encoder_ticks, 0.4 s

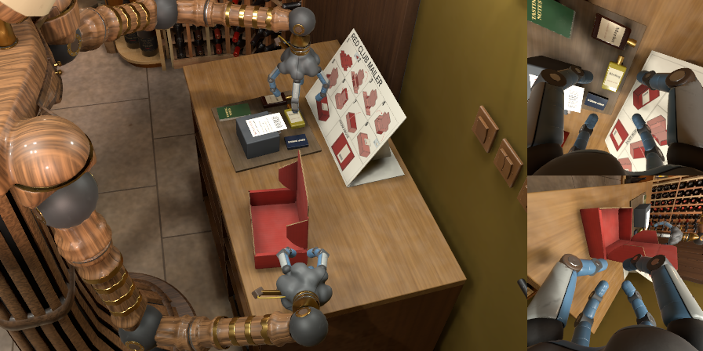R joints 58 9 -31 109 71 -111 -26, 570 -243 958, 21 84 -50, 77 17 61, 45, tips 0 -33 179, 33 0 178, 0 32 179, -33 0 179. L joints 53 66 -83 84 65 -93 -85, 745 385 931, 0 0 -100, 39 92 0, 111, tips 0 65 179, 65 0 179, 0 -65 179, -65 0 179. Torso joints 412. Base. Camera 273 -1051 2329, 15 62 -77, 97 -25 0
2704,2150,1691,3289,2859,786,1755,45,0,-33,179,33,0,178,0,32,179,-33,0,179,2657,2796,1099,3000,2786,990,1078,111,0,65,179,65,0,179,0,-65,179,-65,0,179,412,0,0,2048

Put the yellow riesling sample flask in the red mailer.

2704,2150,1691,3288,2859,787,1754,45,0,-32,179,32,0,179,0,32,179,-32,0,179,2664,2744,1068,2963,2741,1041,1046,109,0,65,179,64,0,179,0,-64,179,-64,0,179,412,0,0,2048
